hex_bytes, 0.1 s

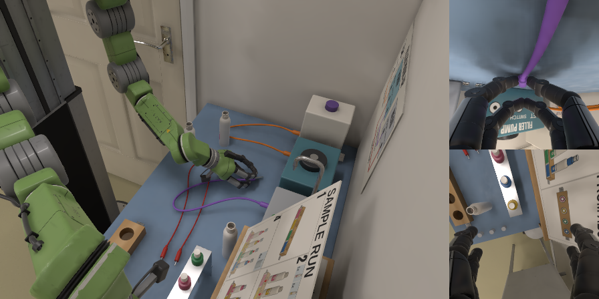R -116 590 158, 6 100 1, 80 -4 -60, 126, tips 18 -74 147, 18 74 147, -18 74 147, -18 -74 147. L 109 840 716, 78 60 16, -19 0 98, 7, tips 18 9 146, 18 -14 146, -18 -4 145, -18 5 145. Base. Camera 867, 2 71 70, 100 -3 0

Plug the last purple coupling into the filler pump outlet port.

8008008008008008000008008008008008008008008008008008008007C27FA7D5815800813FFF800800800800800800800800800800800800800800800
